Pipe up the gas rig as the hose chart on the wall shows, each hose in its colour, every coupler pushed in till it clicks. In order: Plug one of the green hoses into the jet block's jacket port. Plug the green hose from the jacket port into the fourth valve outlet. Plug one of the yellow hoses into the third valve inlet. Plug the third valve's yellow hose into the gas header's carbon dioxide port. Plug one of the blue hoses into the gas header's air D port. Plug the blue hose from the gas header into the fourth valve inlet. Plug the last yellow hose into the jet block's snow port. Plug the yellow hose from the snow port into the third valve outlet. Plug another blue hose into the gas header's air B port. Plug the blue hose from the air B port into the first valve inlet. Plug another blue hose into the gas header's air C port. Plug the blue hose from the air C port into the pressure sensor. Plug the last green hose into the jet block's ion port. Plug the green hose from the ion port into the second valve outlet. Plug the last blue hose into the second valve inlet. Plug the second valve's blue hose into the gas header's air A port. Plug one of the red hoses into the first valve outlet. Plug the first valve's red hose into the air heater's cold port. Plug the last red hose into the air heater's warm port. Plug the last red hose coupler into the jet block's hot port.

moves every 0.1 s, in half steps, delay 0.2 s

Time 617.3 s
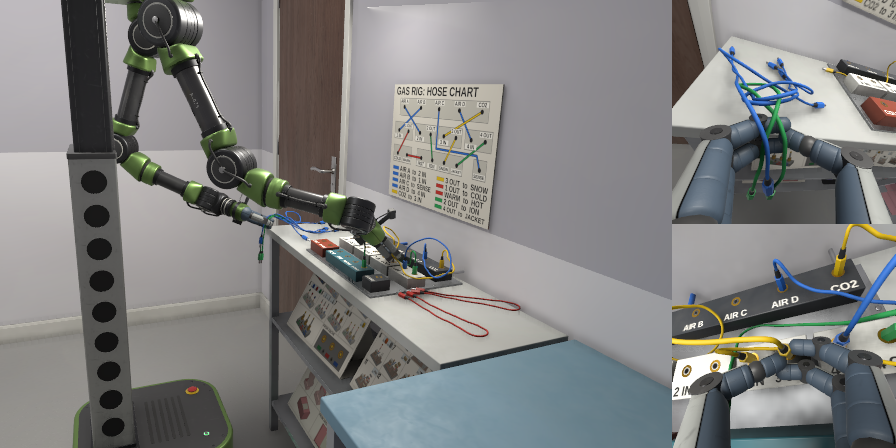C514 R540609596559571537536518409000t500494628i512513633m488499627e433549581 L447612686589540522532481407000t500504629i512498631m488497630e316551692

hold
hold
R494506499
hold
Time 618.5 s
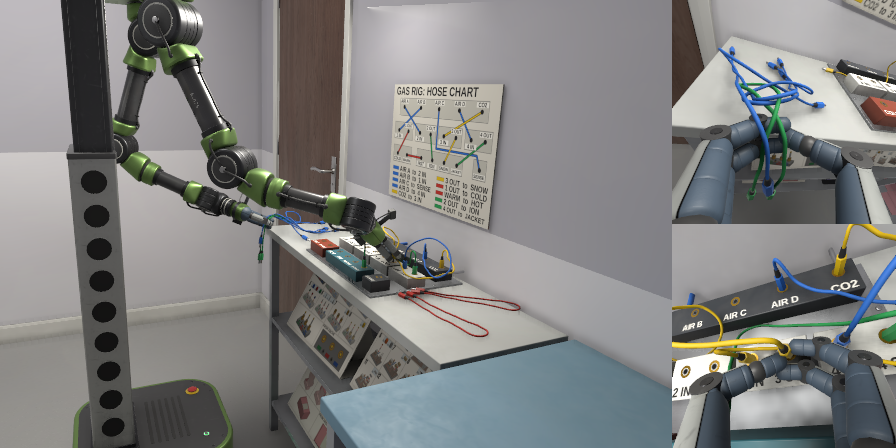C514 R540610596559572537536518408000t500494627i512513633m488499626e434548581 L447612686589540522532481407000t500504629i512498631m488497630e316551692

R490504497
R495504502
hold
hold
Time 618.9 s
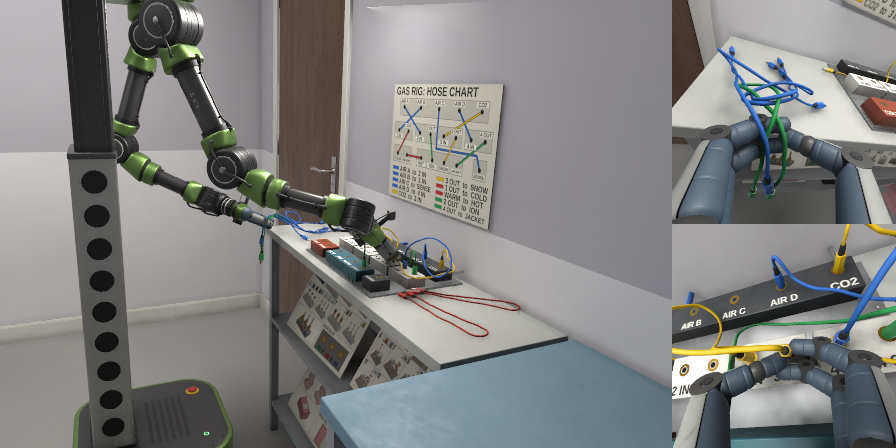C514 R540610596559572537536518409000t500494627i512513633m488498626e433549580 L447612686589540522532481407000t500504629i512498631m488497630e316551692

hold
hold
hold
hold
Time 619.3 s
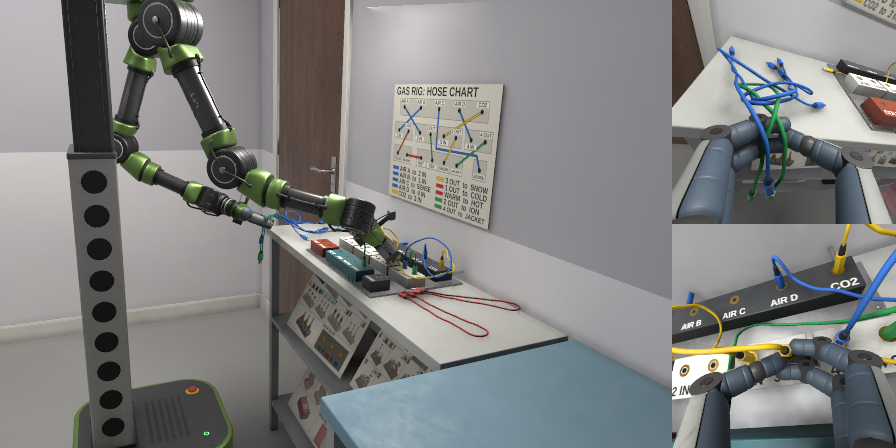C514 R540610596559572537536518408000t500494627i512514633m488499626e433549580 L447612686589540522532481407000t500504629i512498631m488497630e316551692

hold
hold
hold
R496502500t500516488
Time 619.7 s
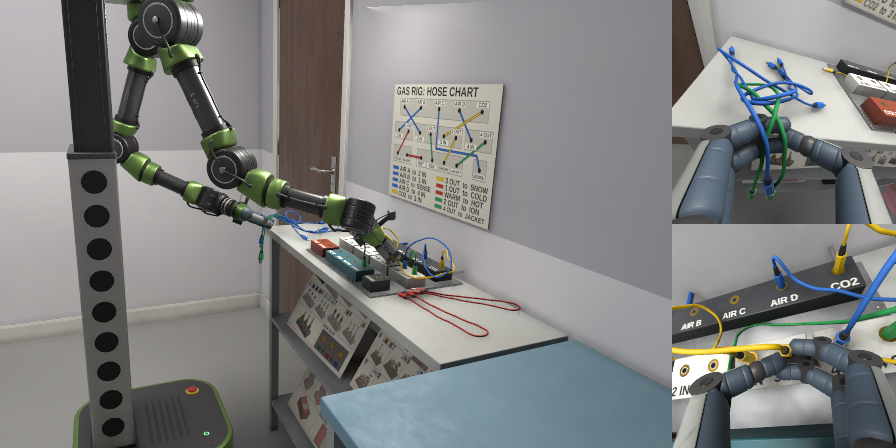C514 R540610596559572537536518408000t500494627i512514633m488498626e433549580 L447612686589540522532481407000t500504629i512498631m488497630e316551692

R496498500t500512491i500482489m500497498
Rt500501498i500491494m500507502
R497496501t500492502i500500497m500515504
R503486504t500490502i500502498m500515504
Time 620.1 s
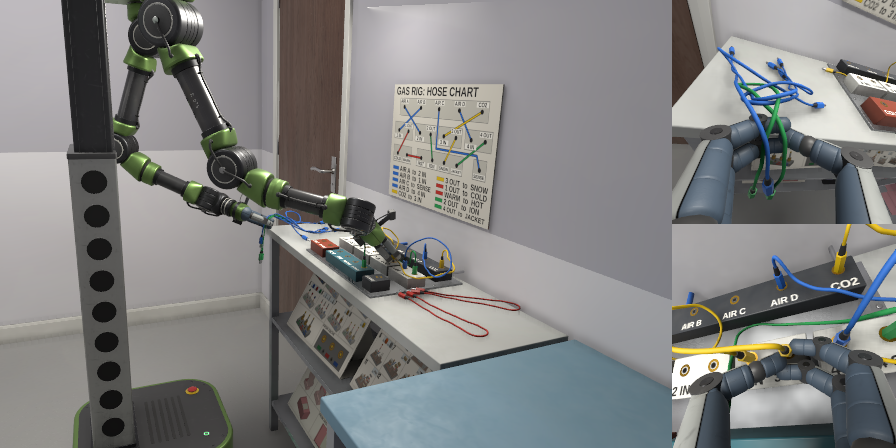C514 R540610596559572537536518408000t500494628i512514633m488499627e433549581 L447612686589540522532481407000t500504629i512498631m488497630e316551692

R506476505t500490502i500503498
R508476506
Rt500498500i500501500
Rt500501500m500501500
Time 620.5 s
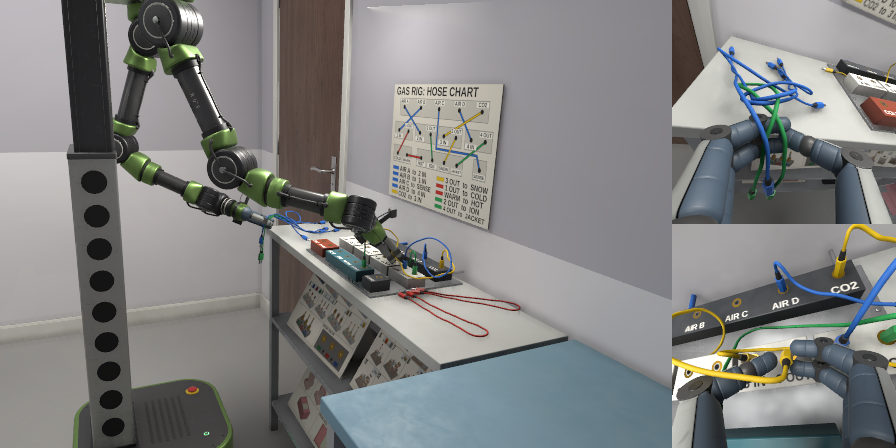C514 R541608597558572537536518409013t500484630i512515631m488513631e433549581 L447612685589540522532481407000t500504629i512498631m488497630e316551692

hold
hold
hold
hold
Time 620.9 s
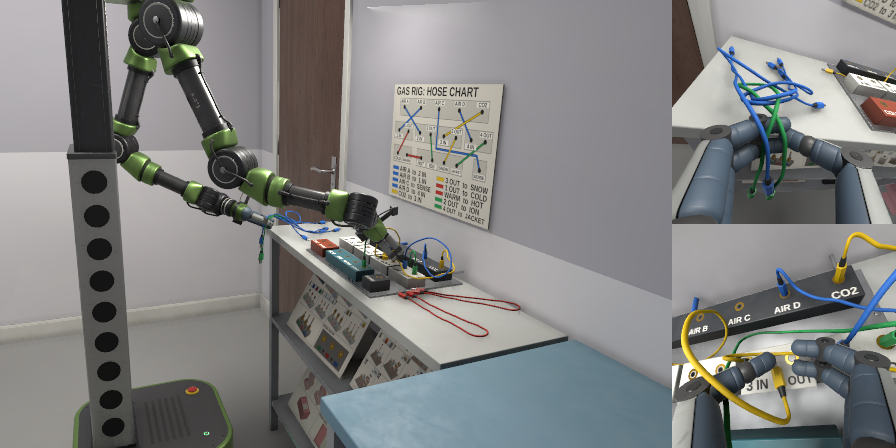C514 R541607597558572537536518409014t500484630i512516631m488515631e434548581 L447612686589540522532481407000t500504629i512498631m488497630e316551692

hold
hold
hold
hold
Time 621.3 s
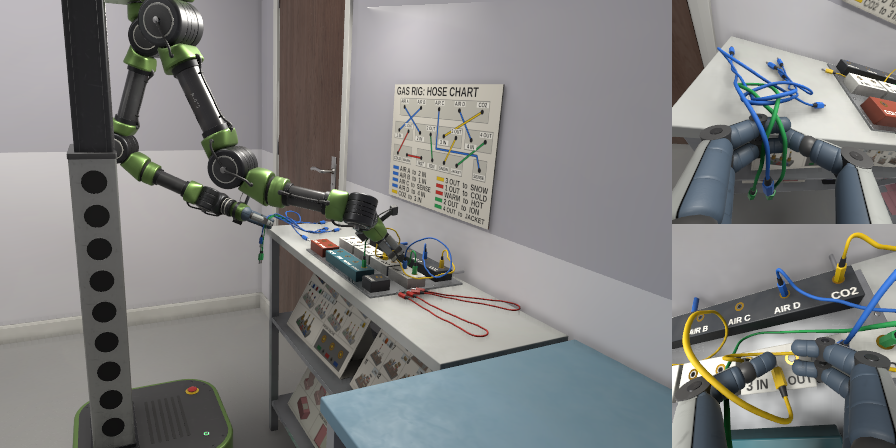C514 R541607597558572537536518409014t500484630i512516631m488515631e434548581 L447612686589540522532481407000t500504629i512498631m488497630e316551692

hold
hold
hold
hold
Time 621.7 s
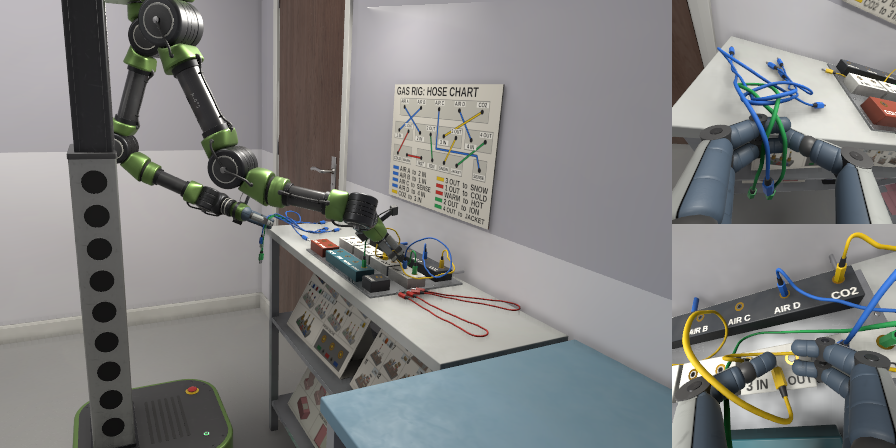C514 R541607597558572537536518409014t500484630i512516631m488515631e434548581 L447612686589540522532481407000t500504629i512498631m488497630e316551692

hold
hold
hold
hold
hold
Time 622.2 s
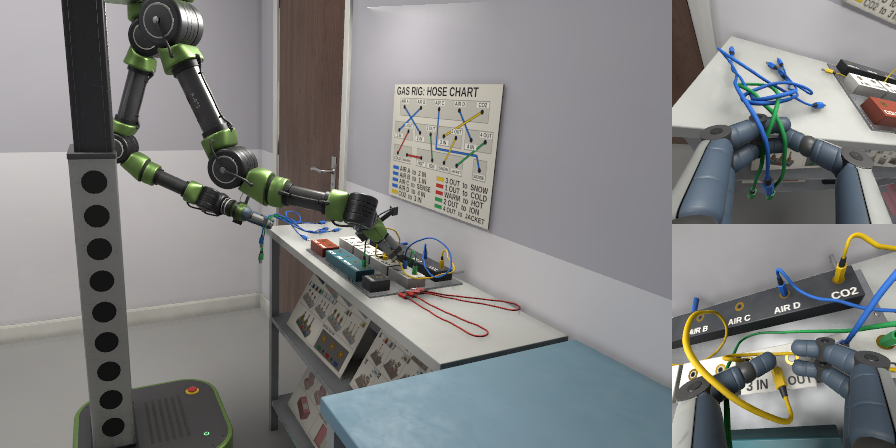C514 R541607597558572537536518409014t500484630i512516631m488515631e434548581 L447612686589540522532481407000t500504629i512498631m488497630e316551692

hold
hold
hold
Rt500495500i500504500m500505500
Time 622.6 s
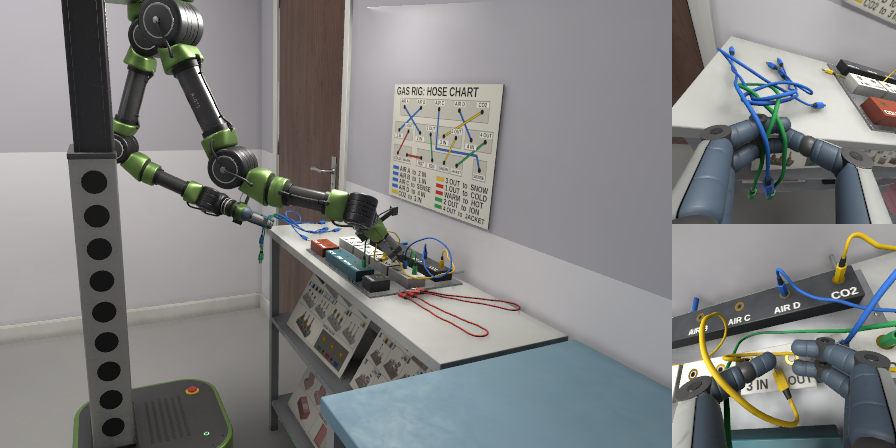C514 R541607597558572537536518409014t500484630i512516631m488515631e434548581 L447612686589540522532481407000t500504629i512498631m488497630e316551692

hold
Ri500504500
hold
R494496499
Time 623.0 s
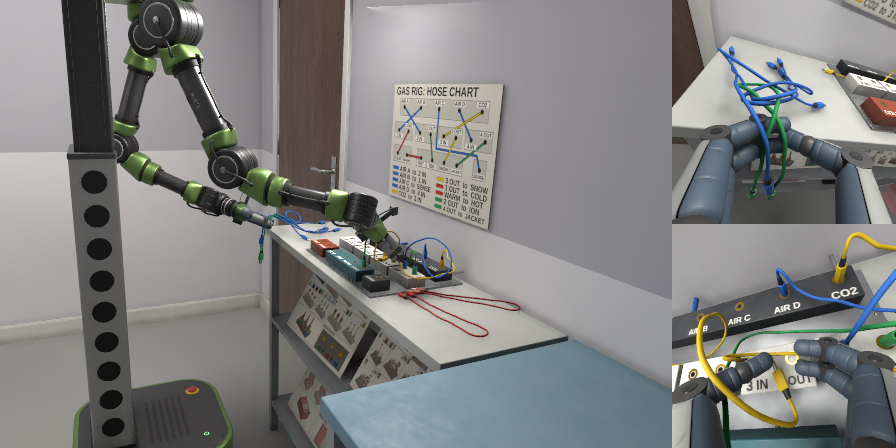C514 R541607597558572537536518409021t500480630i512518631m488518631e434548581 L447612686589540522532481407000t500504629i512498631m488497630e316551692

R479496496
R466494492
R456492489
R455488486
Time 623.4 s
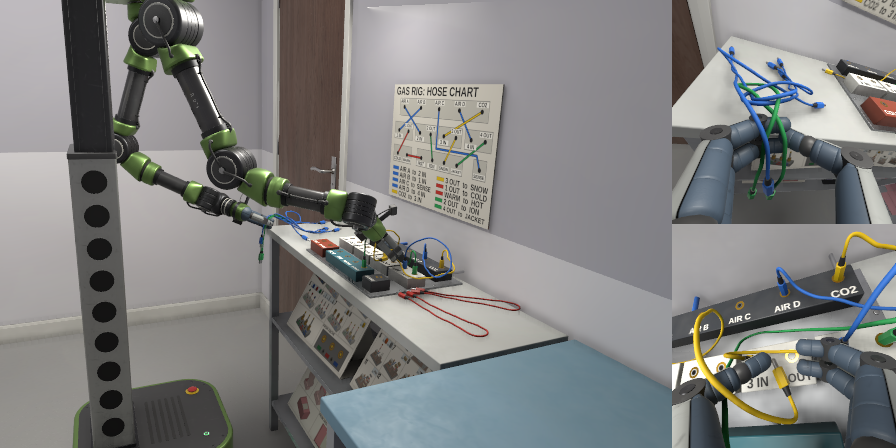C514 R540607597558572537536518408024t500479630i512520631m488520631e433549581 L447612686589540522532481407000t500504629i512498631m488497630e316551692

R458486485
R459482484
R462480483
R464474482
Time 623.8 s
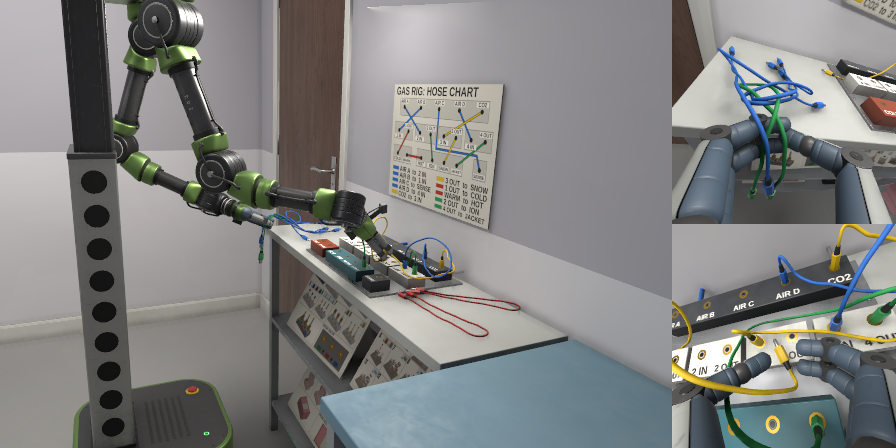C514 R533605594559572537536518408024t500479630i512520631m488520631e426552582 L447612686589540522532481407000t500504629i512498631m488497630e316551692

R466472483
R472468481
R473466482
R476462481
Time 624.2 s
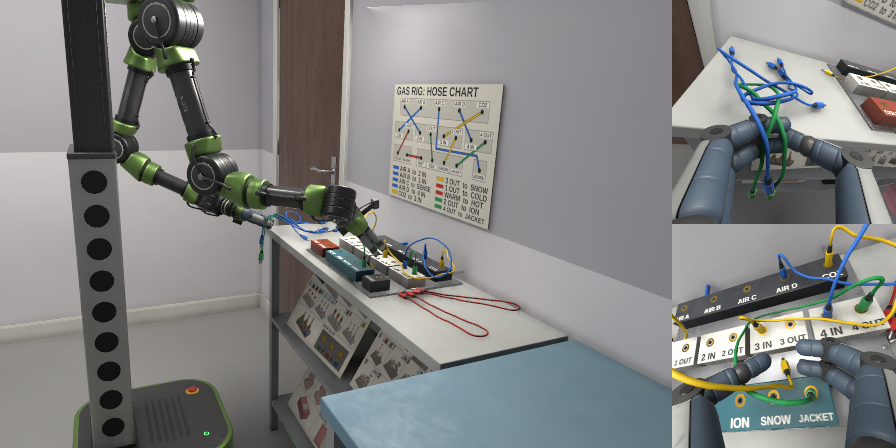C514 R527601591559572537536518408024t500479630i512520631m488520631e421553582 L447612686589540522532481407000t500504629i512498631m488497630e316551692

R479460480
R480460481
R482460482
R484460483
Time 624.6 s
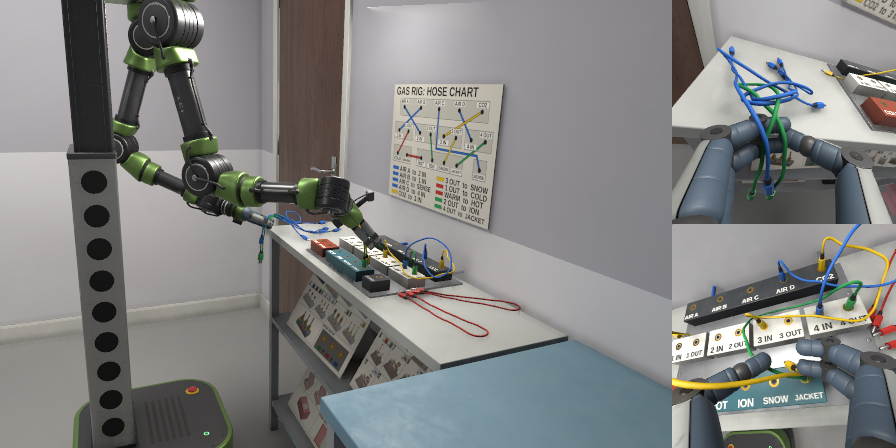C514 R524595588559572537536518408024t500479630i512520631m488520631e417554582 L447612686589540522532481407000t500504629i512498631m488497630e316551692

R487458482
R488464485
R491474491
hold
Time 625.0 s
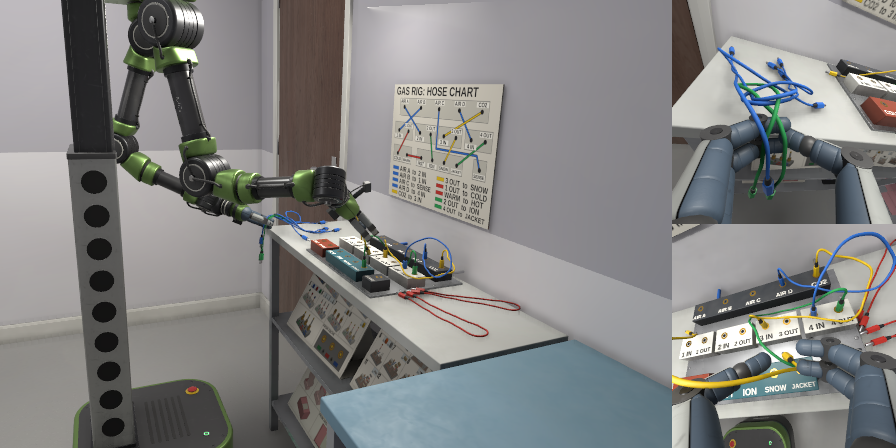C514 R522589585558572537536518408024t500479630i512520631m488520631e416555582 L447612686589540522532481407000t500504629i512498631m488497630e316551692

hold
hold
hold
hold
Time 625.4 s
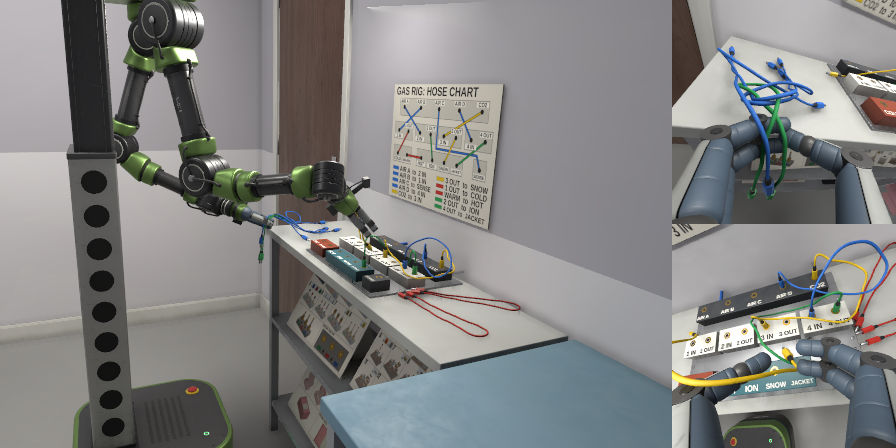C514 R521587584558572537536518409024t500479630i512520631m488520631e416555582 L447612686589540522532481407000t500504629i512498631m488497630e316551692

hold
R498498499
hold
hold
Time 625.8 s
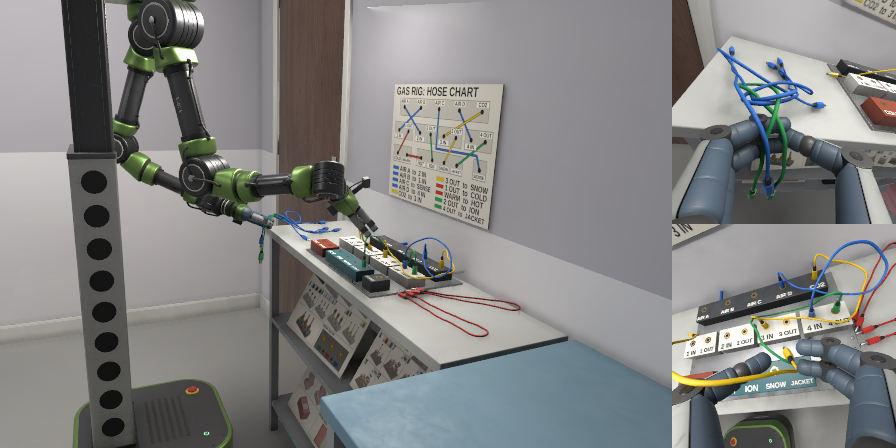C514 R521587584558572537536518408024t500479630i512520631m488520631e416555582 L447612686589540522532481407000t500504629i512498631m488497630e316551692

R498498499t500505500i500495500m500495500
hold
Rt500505500i500495500m500495500
Rt500505500i500495500m500494500
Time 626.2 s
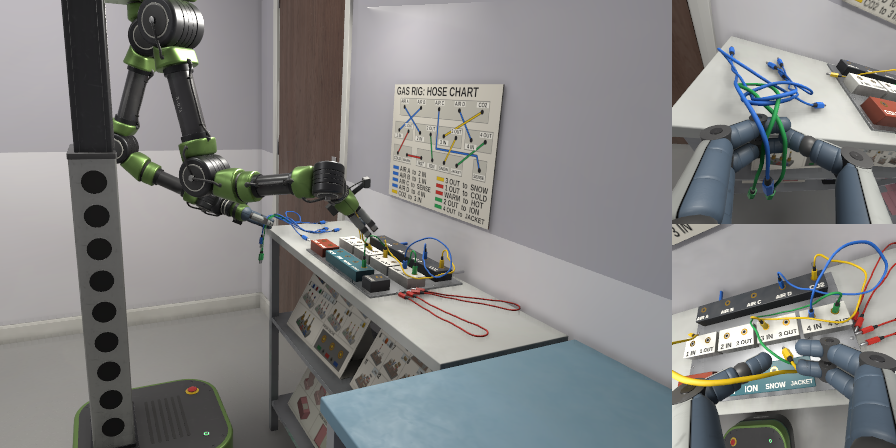C514 R521587584558572537536518408020t500481630i512518631m488518631e416555582 L447612686589540522532481407000t500504629i512498631m488497630e316551692

Rt500505500i500495500m500495500
Rt500505500i500495500m500494500
Rt500505500i500495500m500494500
Rt500505500i500495500m500494500
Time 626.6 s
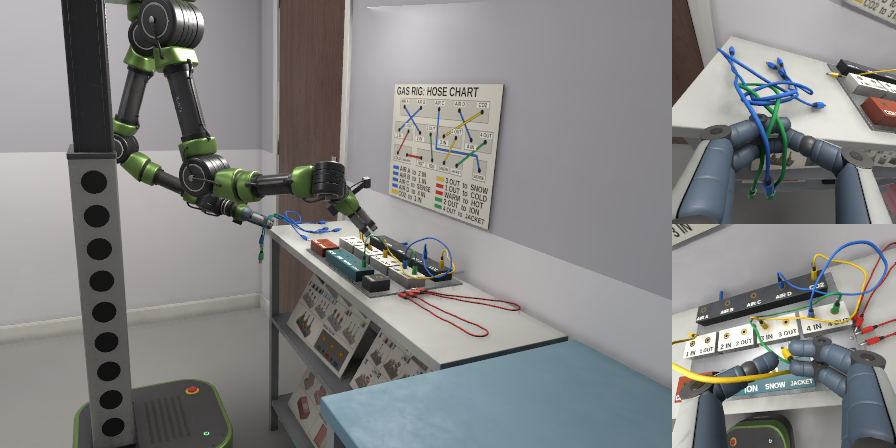C514 R521587584558572537536518408008t500487630i512512631m488512631e416554582 L447612686589540522532481407000t500504629i512498631m488497630e316551692

Rt500505500i500495500m500494500
Rt500505500i500495500m500494500
Rt500505499i500494499m500494499
Rt500506500i500494500
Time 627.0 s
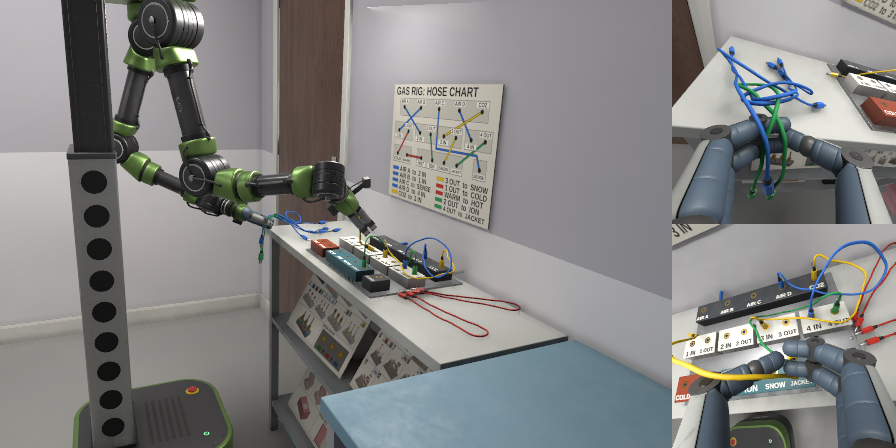C514 R521587584558572537536518408000t500493630i512507631m488505631e416554582 L447612686589540522532481407000t500504629i512498631m488497630e316551692

Rt500502498i500498499m500498498
Rt500505497i500497498m500496497
Rt500507495i500495496m500493496
hold
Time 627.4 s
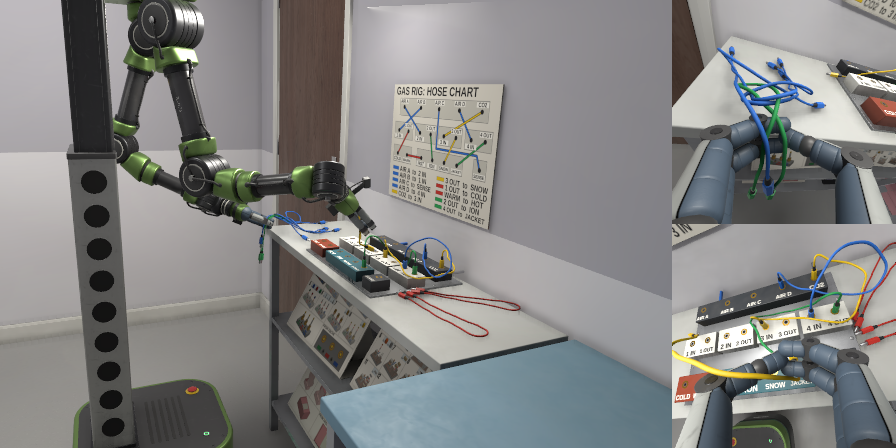C514 R521587584558572537536518408000t500495630i512503631m488503631e416554582 L447612686589540522532481407000t500504629i512498631m488497630e316551692

hold
hold
hold
hold
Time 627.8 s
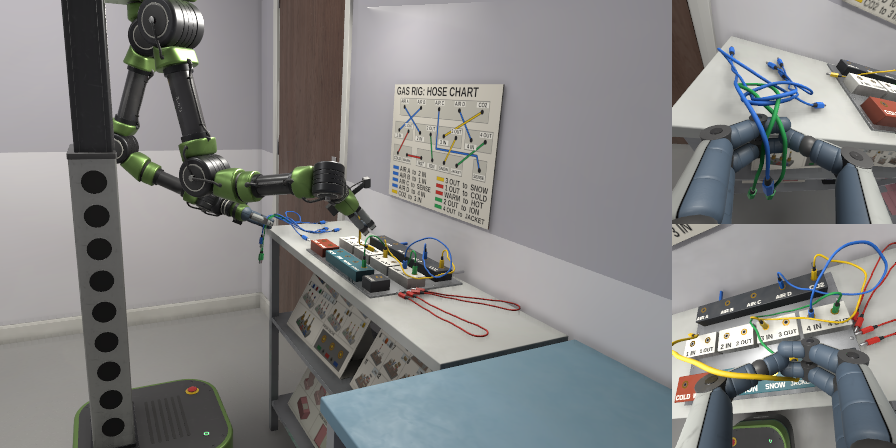C514 R521587584558572537536518408000t500496629i512503630m488502631e416554582 L447612686589540522532481407000t500504629i512498631m488497630e316551692

R497494501
R496484503500498496500
R496472507498494490500
R495460513498492486500
R494452520497492483500
R494450526499494484500
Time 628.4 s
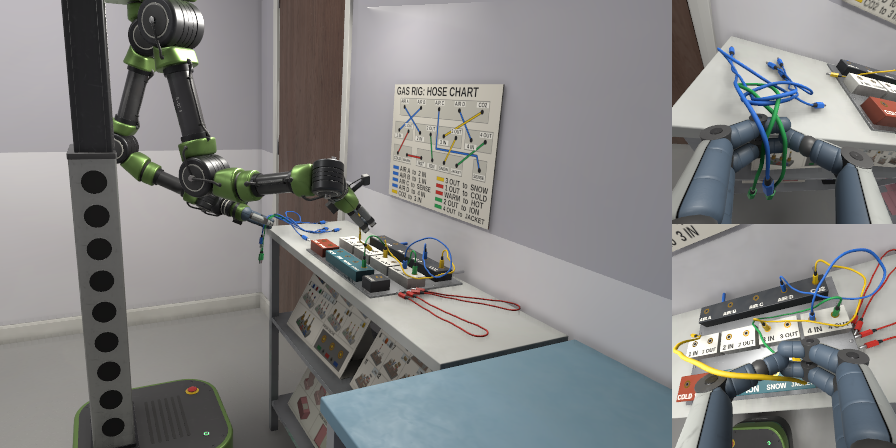C514 R521584585560571538538516409000t500496629i512503630m488502631e416555582 L447612686589540522532481407000t500504629i512498631m488497630e316551692

R493452532498494486500
R493454537500494487500
R492454538499496488500
R492456538499498488500
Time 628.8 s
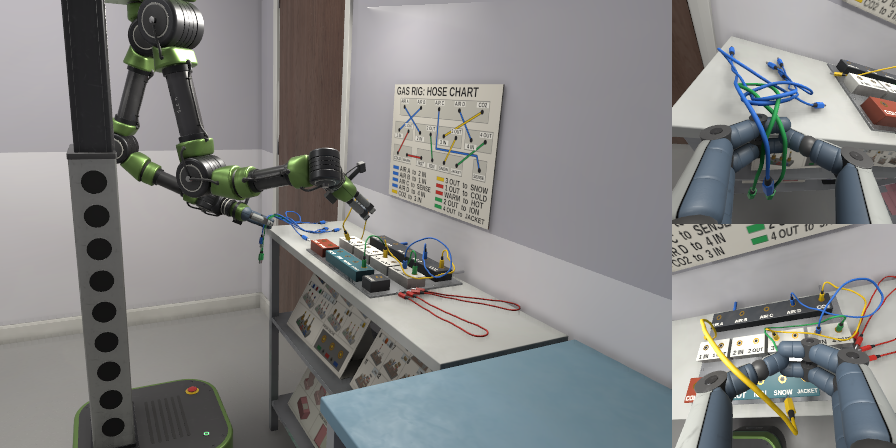C514 R521577589564566539543512410000t500496629i512503630m488502631e414555583 L447612686589540522532481407000t500504629i512498631m488497630e316551692

R492458538499498488500
R491460540500498491500
R490462537500498491500
R492468534
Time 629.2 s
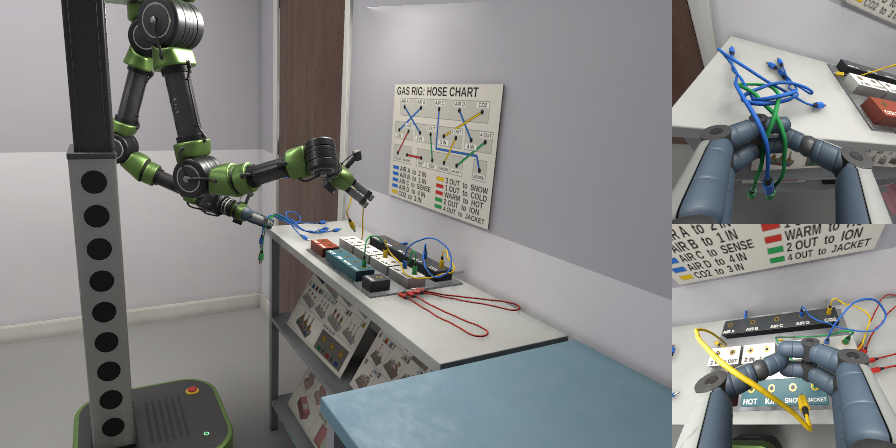C514 R520569596568561540545508411000t500496629i512503630m488502631e410556585 L447612686589540522532481407000t500504629i512498631m488497630e316551692

R492476525500500496500
hold
R496492507501500498500
hold
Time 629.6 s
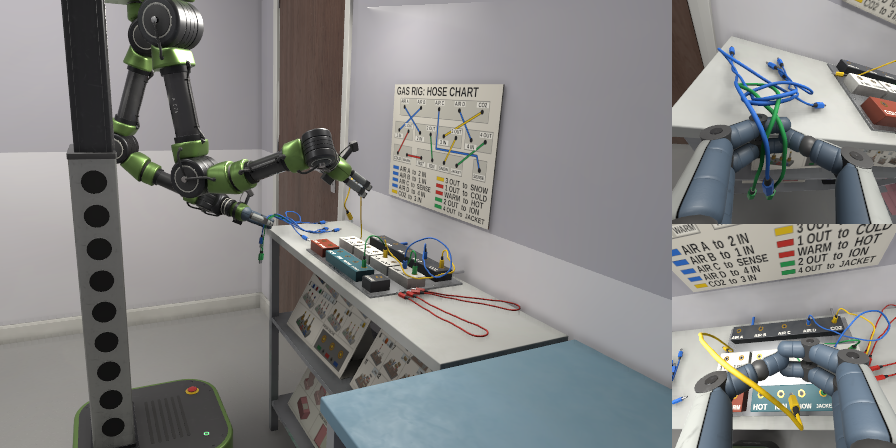C514 R519565601570560540545507411000t500496629i512503630m488502631e409556586 L447612686589540522532481407000t500504629i512498631m488497630e316551692

hold
hold
hold
hold
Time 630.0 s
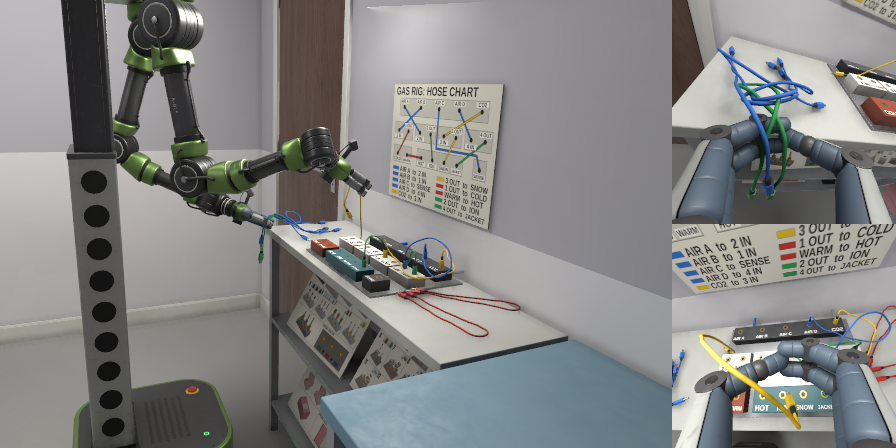C514 R519564601570559540545507411000t500496629i512503630m488502631e409556587 L447612686589540522532481407000t500504629i512498631m488497630e316551692

hold
hold
hold
hold
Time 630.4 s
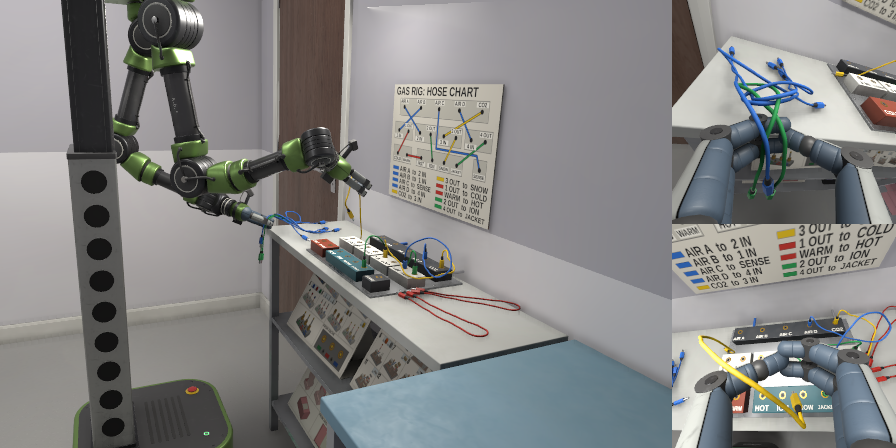C514 R519564601570559540545507411000t500496629i512503630m488502631e409556587 L447612686589540522532481407000t500504629i512498631m488497630e316551692

hold
hold
hold
hold
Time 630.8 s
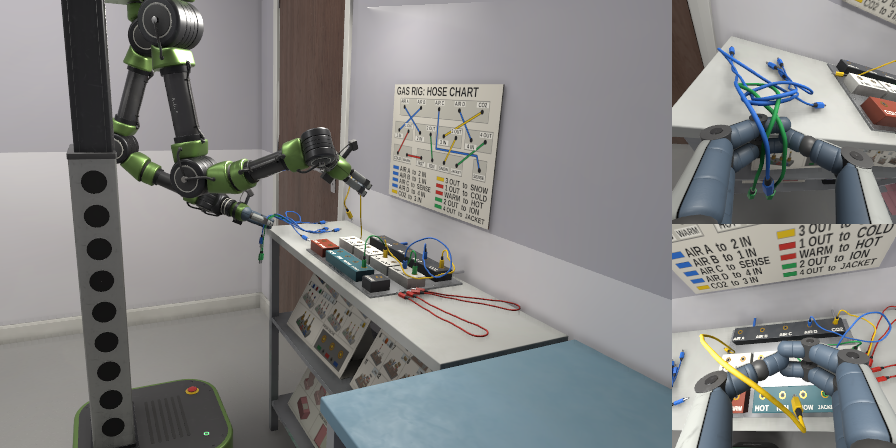C514 R519564601570559540545507411000t500496629i512503630m488502631e409556587 L447612686589540522532481407000t500504629i512498631m488497630e316551692

hold
hold
hold
hold
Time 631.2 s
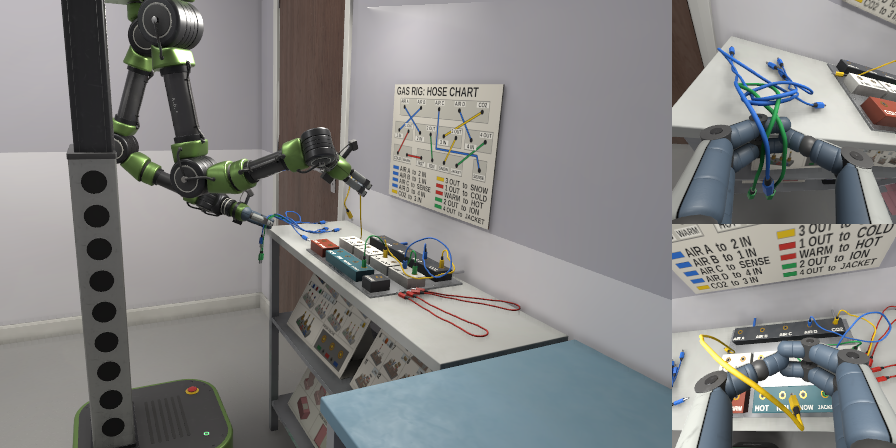C514 R519564601570559540545507411000t500496629i512503630m488502631e409556587 L447612686589540522532481407000t500504629i512498631m488497630e316551692

hold
hold
hold
hold
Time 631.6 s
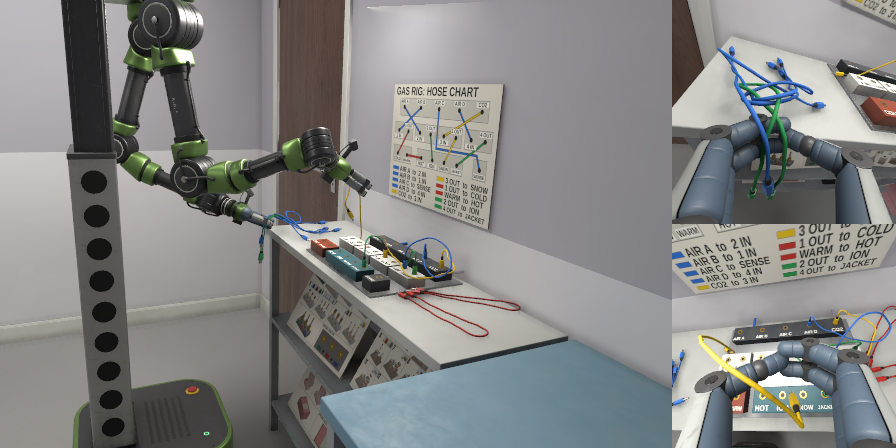C514 R519564601570559540545507411000t500496629i512503630m488502631e409556587 L447612686589540522532481407000t500504629i512498631m488497630e316551692

hold
hold
hold
hold
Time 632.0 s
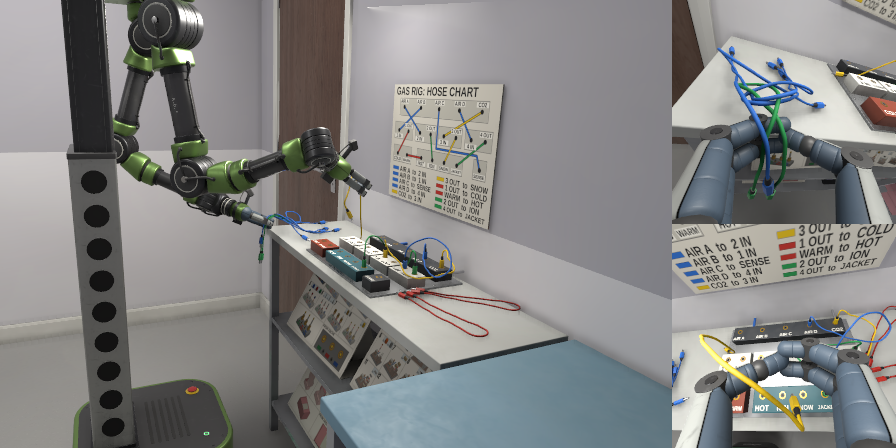C514 R519564601570559540545507411000t500496629i512503630m488502631e409556587 L447612686589540522532481407000t500504629i512498631m488497630e316551692

hold
hold
hold
hold
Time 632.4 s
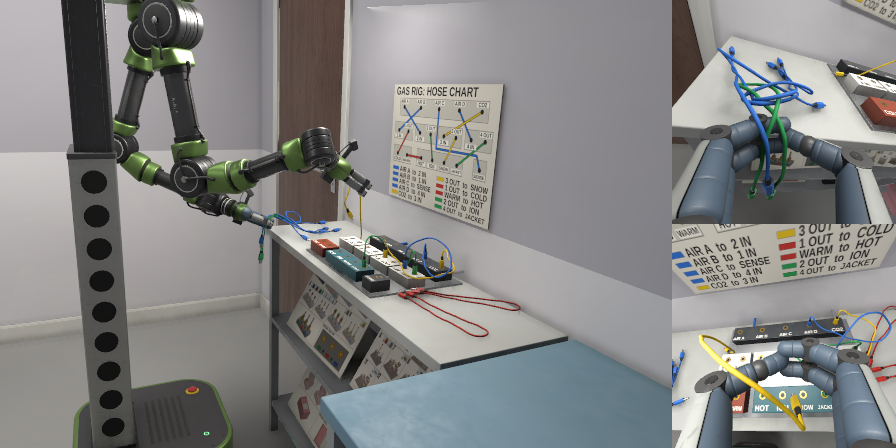C514 R519564601570559540545507411000t500496629i512503630m488502631e409556587 L447612686589540522532481407000t500504629i512498631m488497630e316551692

hold
hold
hold
hold
